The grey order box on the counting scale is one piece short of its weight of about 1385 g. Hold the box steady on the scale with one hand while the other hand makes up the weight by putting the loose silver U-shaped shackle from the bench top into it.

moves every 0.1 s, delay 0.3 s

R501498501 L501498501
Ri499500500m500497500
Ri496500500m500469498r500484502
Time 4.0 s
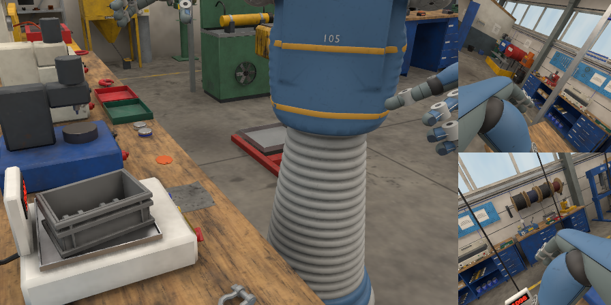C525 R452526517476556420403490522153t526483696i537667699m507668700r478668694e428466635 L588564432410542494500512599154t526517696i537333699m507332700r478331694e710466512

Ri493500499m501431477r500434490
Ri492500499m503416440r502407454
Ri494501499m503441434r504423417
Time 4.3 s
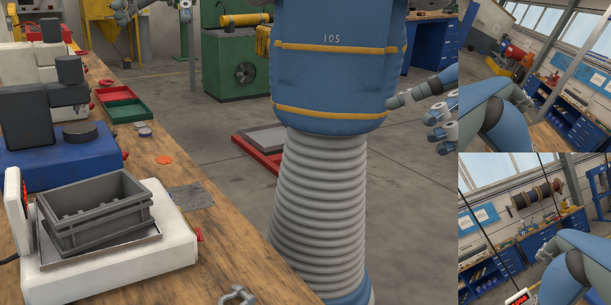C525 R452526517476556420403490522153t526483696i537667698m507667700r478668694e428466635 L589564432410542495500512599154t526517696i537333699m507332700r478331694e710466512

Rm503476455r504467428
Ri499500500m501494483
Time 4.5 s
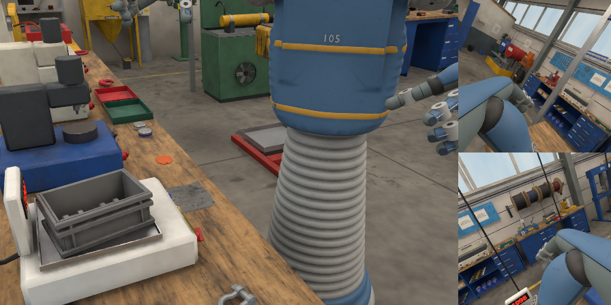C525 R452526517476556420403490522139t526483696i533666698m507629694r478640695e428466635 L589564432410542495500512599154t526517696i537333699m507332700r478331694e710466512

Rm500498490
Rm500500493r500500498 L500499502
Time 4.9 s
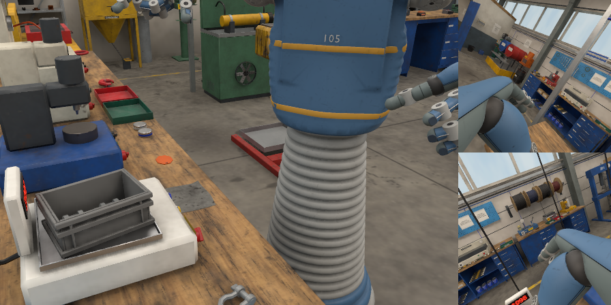C525 R452526517476556420403490522110t527482696i527668697m511570627r482565609e428466635 L589564432410542495500512599154t526517696i537333699m507332700r478331694e710466512

Li493500499m501569477r500566490
R501499502 Li492500499m503584440r502593454
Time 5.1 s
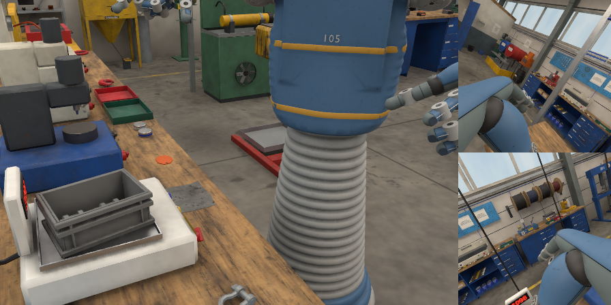C525 R452526517476556420403490522110t526482696i527667697m510570621r482565607e428466635 L589564432410542495500512599154t526517696i537333699m507332700r478331694e710466512

Li494499499m503559434r504576417
Lm502524455r504533429
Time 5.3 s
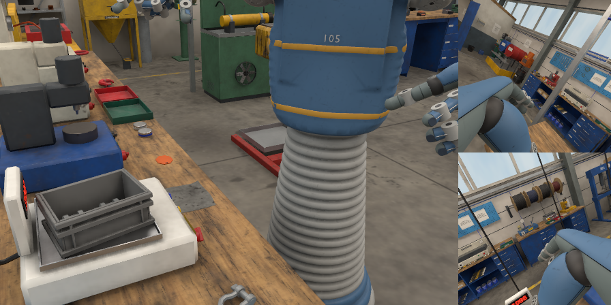C525 R452526517476556420403490522110t526482696i527667697m511570620r482565607e428466635 L588564432410542495500512599154t526517696i535333698m507343700r478336694e710466512

Li499500500m501506483
Lm501502490r500500490
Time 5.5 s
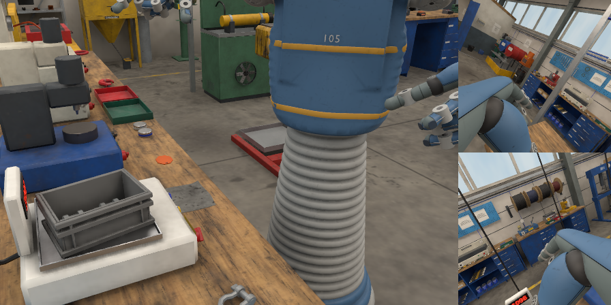C525 R452526517476556420403490522110t526482696i527667697m511570620r482565607e428466635 L588564432410542495500512599122t526517696i530333698m508406671r478402679e710466512

Rt500501500i500499500 Lt500499500i500501500m500500493
R501499500500499501500t500509502i499491503 L500498501499501500500t500491502i500509503
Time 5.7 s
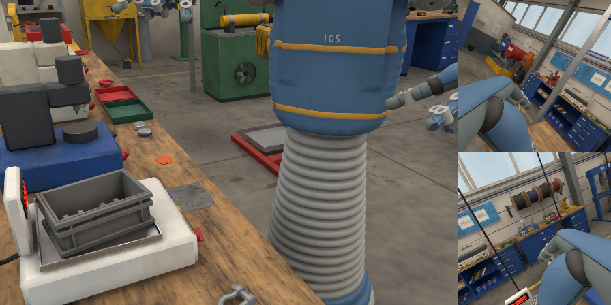C525 R452526517476556420403490522110t526482696i527667697m511570620r482565607e428466635 L589564432410542495500512599111t526518696i527332697m510429630r481436617e710466512

R503502498500498502500t500514502i500487502 L499499502498501499500t500486502i500514502
R505506495500496504500t500514501i500483501 L496500503495503497500t500487501i499518501
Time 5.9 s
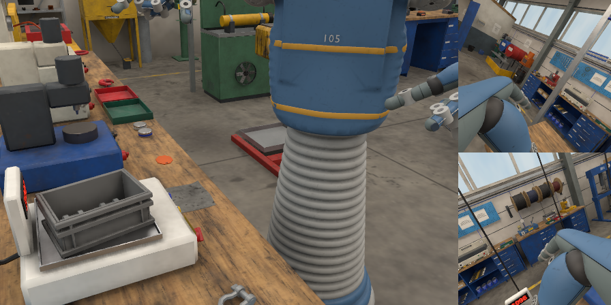C525 R452526517476556420403490522110t526482696i527667697m511570620r482565607e428466635 L588564432410542495500512599110t526518696i527333697m511430625r482435608e710466512

R508512490500494506500t500508500i500488500 L492501504492505494500t500492500
R511517485499491509500i500489500 L488502504489508492500i500511500
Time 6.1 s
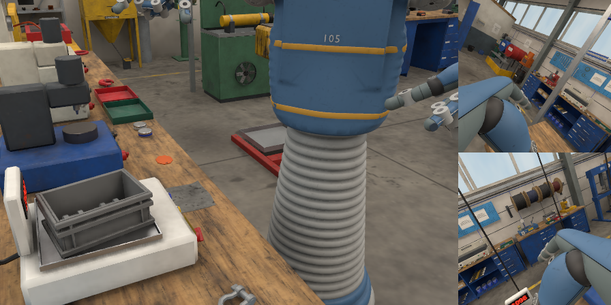C525 R452526517476556420403489522107t526484697i527664698m511570620r482565607e428466635 L588564432410542495500513599107t526516697i527335698m510430620r481436607e710466512

R514523480499488512500i500487500 L485503505487510490500i500513500
R515526478499486514500t500503498i500488500 L483505505485511489500t500496498i500513500
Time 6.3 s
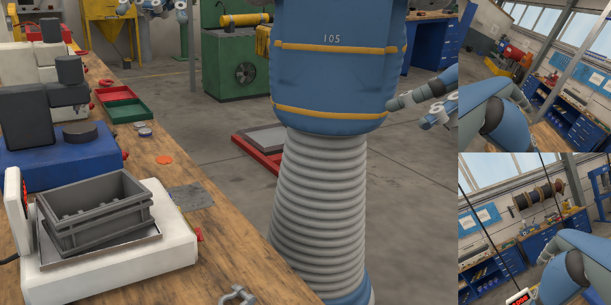C525 R452527516477555420403488520091t526494698i527652700m511570620r482565607e428466634 L588564433410543495501514599091t526506698i527349700m510430620r481436607e710466512

R517528476500485515500t500510500i500495500 L482505507484512488500t500490500i500512500
R517528476500484514500t500512500i500496500 L482505507483512488500t500488500i500513500
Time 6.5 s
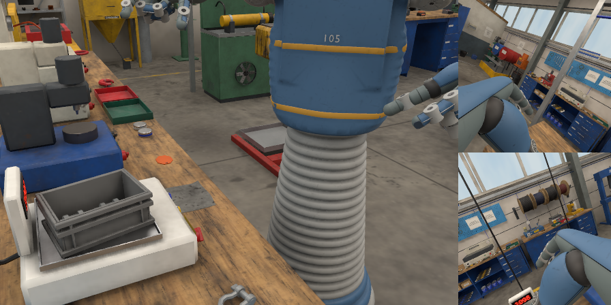C525 R454530514478554419403483516082t527500700i527645700m511570620r482565607e429466631 L586565433412547496506520598082t527500700i526355699m510430620r481436607e708465511

R518528476500484514500t500512500 L481505507483513488500t500488500i500512500
R517528477500484514500t500505500i499500500 L481505508483513488500t500489500i500512500
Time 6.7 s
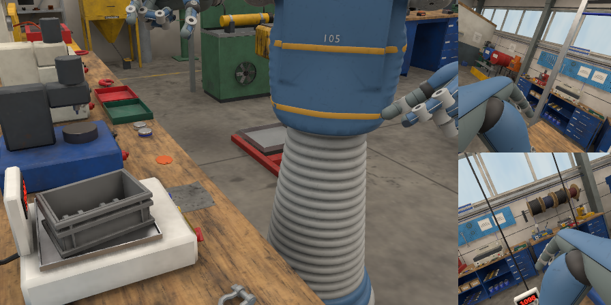C525 R456534510479552417403476509077t527499698i527636700m511570620r482565607e429467626 L584566434415552497514527595077t527500698i526365700m510430620r481436607e705465510

R517529476501485514500t500507500i500491500m500500497r500500498 L481505508483512487500t500489500i500505500
R517528475501485514500t500503500i500499500m500500499r499500500e507511468 L481505508483512487500t500489500i500505500
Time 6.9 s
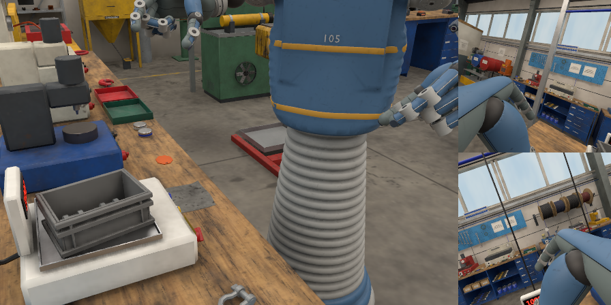C525 R459539505482551416406467500068t527508698i527634700m511570620r482565607e430468621 L581567435418558498522535591065t527492698i526372700m510430620r481436607e701464509

R517528475502485514500t500504500e508512469 L481505508483512488500t500489500
R517528475502485514500m500500501r500500501e508510471 L481505508484512488500t500489500
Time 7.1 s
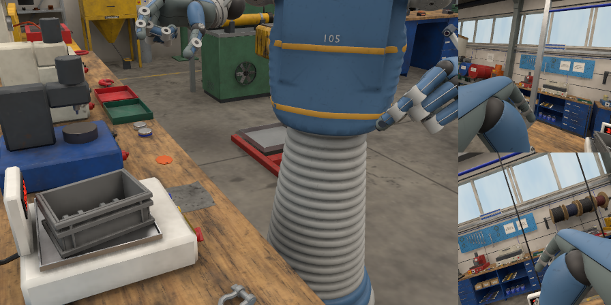C525 R462543501486549414409459492062t527513698i527633700m511570620r482565607e431469616 L578569436422563498532542585055t527485698i527380700m510430620r481436607e697463508

R517528475503485514500m500500501 L482506508484512488500t500498500i500504500r500500499
R517527475503485514500 L483505508485511489500t501489499i502515498m500500496r500499496
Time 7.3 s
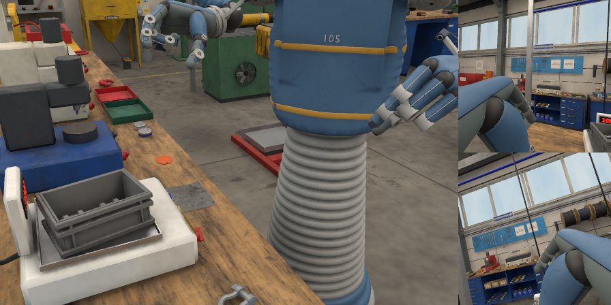C525 R465548497489549413414452484057t527516698i527628700m511570618r482565606e432471611 L575570437427569497541547578047t527478698i527382700m510430620r481436607e692461508

R517526475504485514500 L485504507486510490500t500495500i500503500m501500500r500500499
R517526474504485514500 L488503506489508492500t500497500i499497500m500500501r500500501
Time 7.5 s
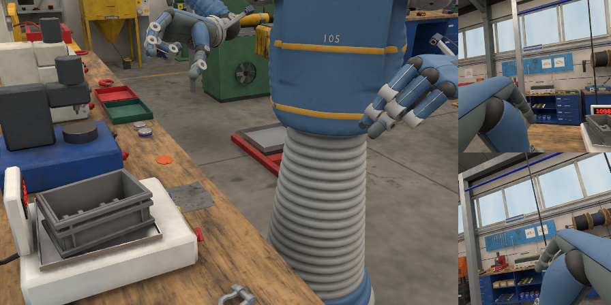C525 R467553492492549413420445477057t527517698i527631700m511570619r481565607e434472606 L572572438432573495550551570039t527471698i527383700m510430620r481436607e687460507

R518526474505485514500 L492501504492506494500
R518526474506486514500 L496500503
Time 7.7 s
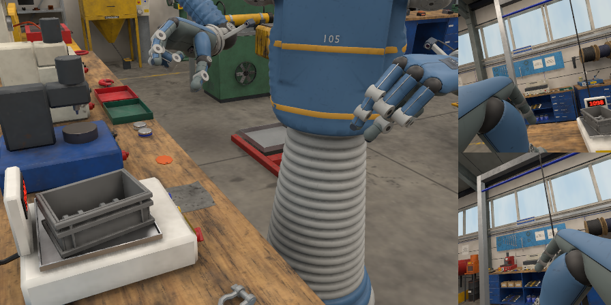C525 R470558488495550413427439469057t527518698i527631700m511570620r482565607e436473601 L569573439437577493558553562034t527469698i528388699m510430619r481435605e683458507

R518526474506487514500 L499499502
R518525473506487514500 L501499502
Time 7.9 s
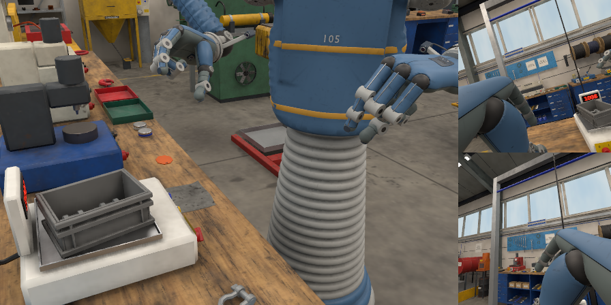C525 R473563483498551414435434462057t527518698i527631700m511570620r482565607e438474597 L567574439440580490564554555030t527465698i528388700m511430619r481435605e679457507

R518525473507487515500
R517525473508487515500
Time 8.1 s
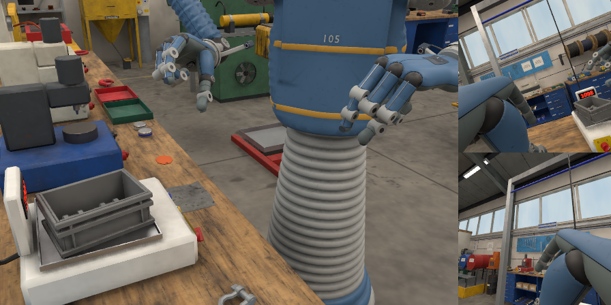C525 R476568479501554416444430455057t527518698i527631700m511570620r482565607e440474592 L565575439443581489567554551032t527465698i527386700m510430619r481435606e677456507

R517524473508487515500
R517524473509488515500
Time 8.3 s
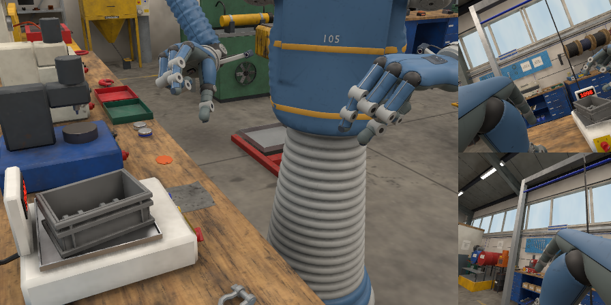C525 R479572474503556417453428449057t527518698i527631700m511570620r482565607e443474588 L565575439443581489567554551032t527466698i527385700m510430619r481435606e677456507

R518524473509488515500
R519524473509488515500
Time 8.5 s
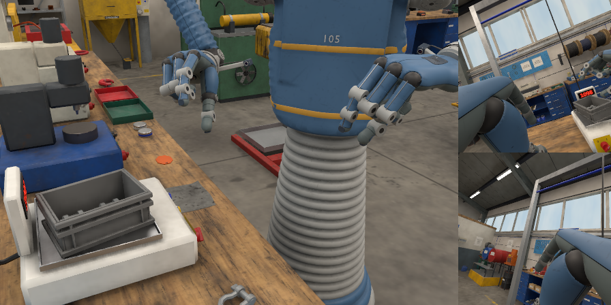C525 R482577470504560420464426443057t527518698i527631700m511570620r482565607e447474584 L565575439443581489567554551032t527466698i527385700m510430619r481435606e677456507

R518524473509489515500
R518524473510489515500
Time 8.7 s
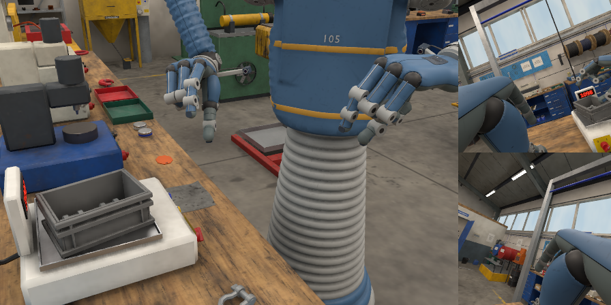C525 R484582465505564423475427437057t527518698i527631700m511570620r482565607e451473579 L566575439443581489567554551032t527466698i527385700m510430619r481435606e677456507

R519525473510489516500
R518525473511489516500
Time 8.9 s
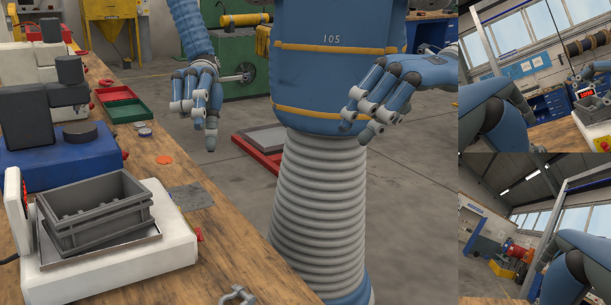C525 R487587461505568427486428432057t527518698i527631700m511570620r482565607e456472575 L566575439443581489567554551032t527466698i527385700m510430619r481435606e677456507

R518526473511490516500
R518525473511490517500
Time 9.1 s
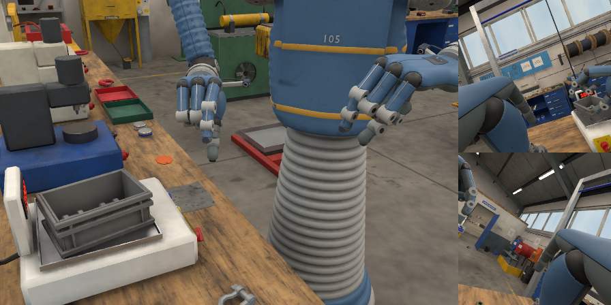C525 R490592456504572431496431428057t527518698i527631700m511570620r482565607e461472571 L566575439443581489567554551032t527466698i527385700m510430619r481435606e677456507

R518525473511490517500
R518526473511490517500
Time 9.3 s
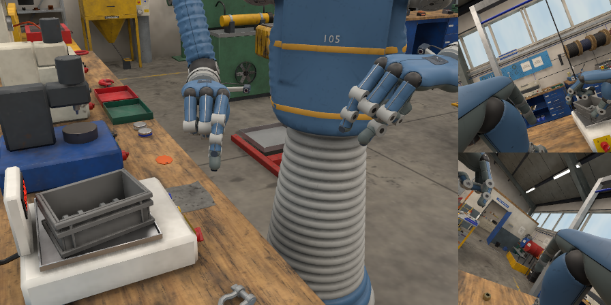C525 R493597452501577436507436424057t527518698i527631700m511570620r482565607e466471566 L566575439443581489567554551032t527466698i527385700m510430619r481435606e677456507

R518526473511490517500
R517527474511490517500
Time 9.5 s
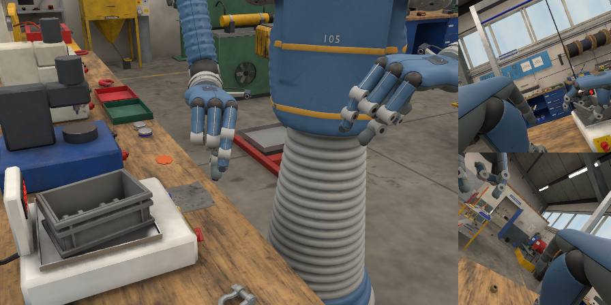C525 R496602447498581441518442420057t527518698i527631700m511570620r482565607e473471562 L566575439443581489567554551032t527466698i527385700m510430619r481435606e677456507

R517528475511490517500
R516529475511490517500
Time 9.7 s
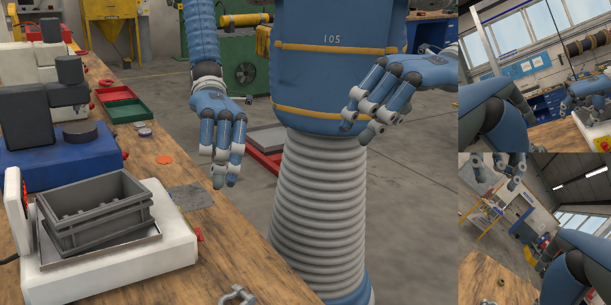C525 R498607443494584447528450418057t527518698i527631700m511570620r482565607e479472558 L566575439443581489567554551032t527466698i527385700m510430619r481435606e677456508

R516529475510489517500
R515531476510489517500
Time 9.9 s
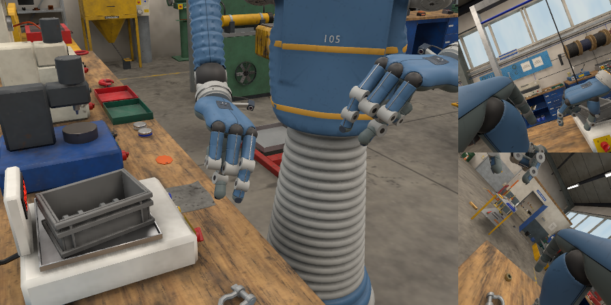C525 R501612438489587452538459417057t527518698i527631700m511570620r482565607e486473554 L566575439443581489567554551032t527466698i527385700m510430619r481435606e677456508

R515532476510489517500
R514537476509490515500
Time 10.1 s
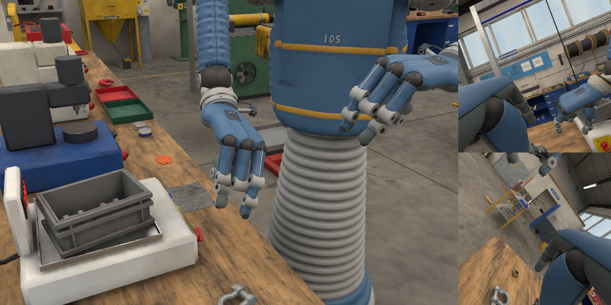C525 R503618434483589458546469417057t527518698i527631700m511570620r482565607e492476550 L566575439442581489567554551032t527466698i527385700m510430619r481435606e677456508

R514544474508491513500
R508548476505494510500
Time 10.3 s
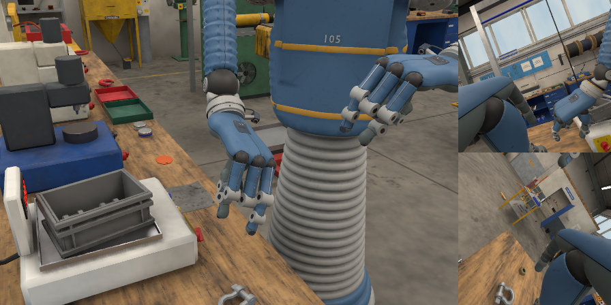C525 R505623430477590463554480419057t527518698i527631700m511570620r482565607e497481547 L566575439442581489567554551032t527466698i527385700m510430619r481435606e677456508

R504547480
R500538487
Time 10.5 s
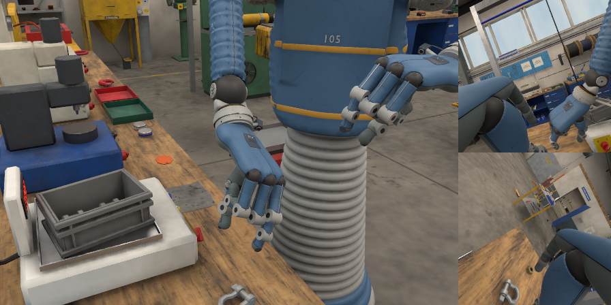C525 R508629426471590467561491421057t527518698i527631700m511570620r482565607e500487544 L566575439442581489567554551032t527466698i527385700m510430619r481435606e677456508

R499527494 L499498503
R498515499
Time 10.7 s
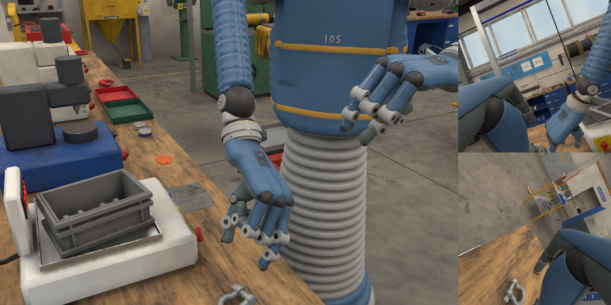C525 R510638422466590471565501424057t527518698i527631700m511570620r482565607e500498542 L566575439442581489567554551032t527466698i527385700m510430619r481435606e677456508

hold
hold
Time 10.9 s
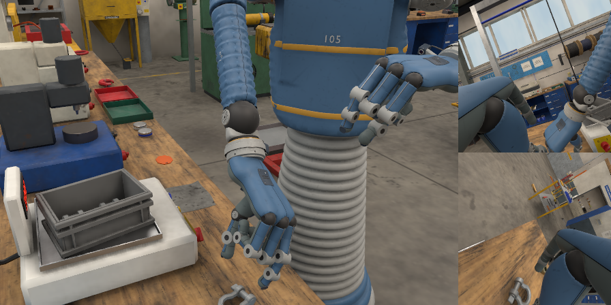C525 R510645419464589473565503424057t527518698i527631700m511570620r482565607e500508541 L566575439442581489567554551032t527466698i527385700m510430619r481435606e677456508

hold
hold
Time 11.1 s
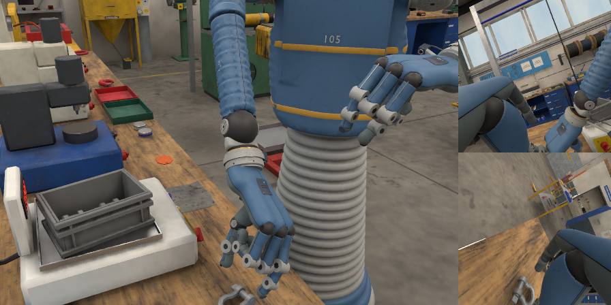C525 R509649418464589471565502424057t527518698i527631700m511570620r482565607e500512540 L566575439442581489567554551032t527466698i527385700m510430619r481435606e677455508

hold
hold
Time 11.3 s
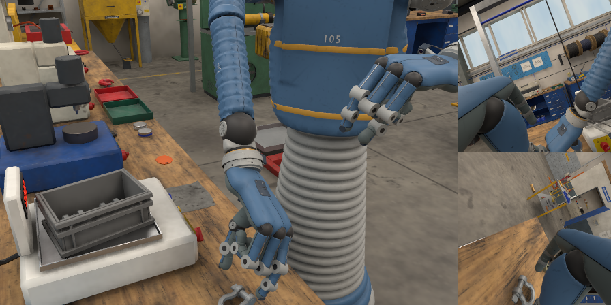C525 R508649418464589470565501424057t527518698i527631700m511570620r482565607e500513540 L566575440442581489567554551032t527466698i527385700m510430619r481435606e677455508

L498497503
L498497504
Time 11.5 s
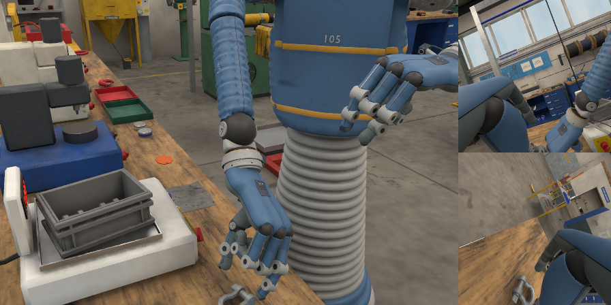C525 R509650418465589470565501424057t527518698i527631700m511570620r482565607e500513540 L566575439442581489567554551032t527466698i527385700m510430619r481435606e677456508

hold
hold
hold
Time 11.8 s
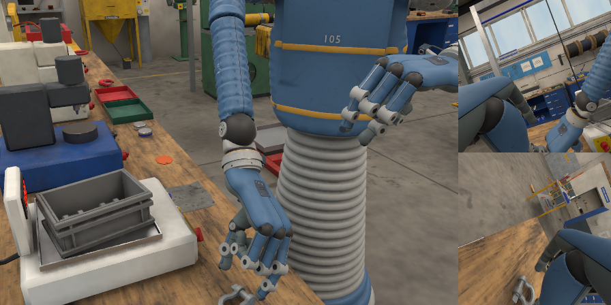C525 R508650418465589470565500424057t527518698i527631700m511570620r482565607e500513540 L566575439442581489567554551032t527466698i527385700m510430619r481435606e677456508

R504503504t500502500i500498500
R504509505t500505500i500495500
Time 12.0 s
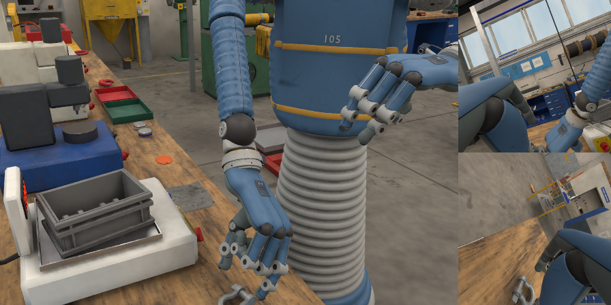C525 R508650418465588470565500424057t527518698i527631700m511570620r482565607e500513540 L566575440442581489567554551032t527466698i527385700m510430619r481435606e677455508

R504517506
R503521507t500504500i500495500
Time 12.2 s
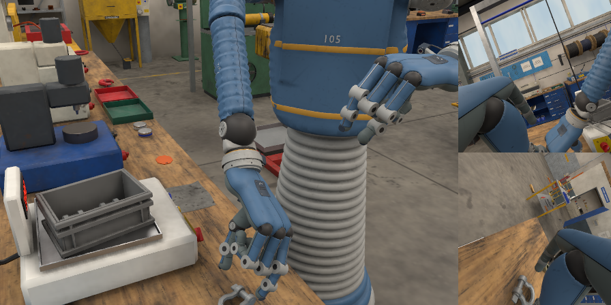C525 R508650418464588470565500424057t527518698i527631700m511570620r482565607e500513540 L566575440442581489567554551032t527466698i527385700m510430619r481435606e677455508

R503519506499499500500t500504500i500495500
R503516506t500504500i500495500
